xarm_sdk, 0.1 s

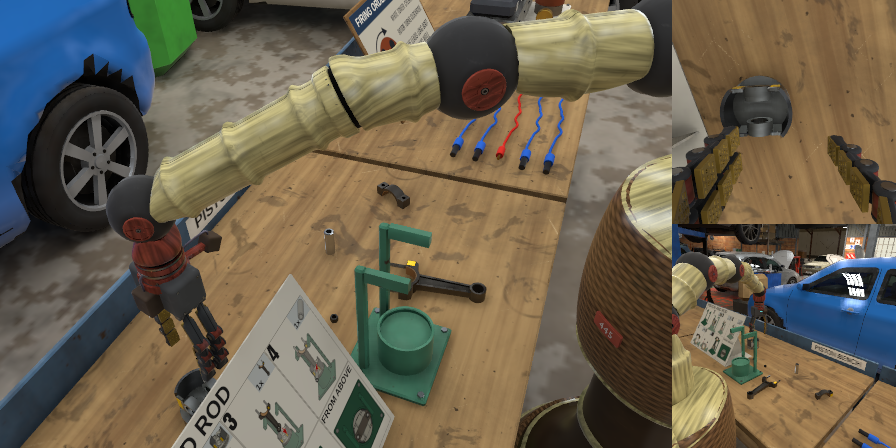R 847 -148 111, 0 0 -100, 58 -81 0, 82. Base. Camera 766 448 814, -20 -73 -65, -95 30 -5
arm.set_servo_cartesian([847.1, -147.8, 110.8, 179.8, 0.1, 35.7])
arm.set_gripper_position(527)
base.move(0.0, 0.0, 0.0)

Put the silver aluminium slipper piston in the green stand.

arm.set_servo_cartesian([847.0, -140.1, 110.0, 179.8, 0.1, 59.7])
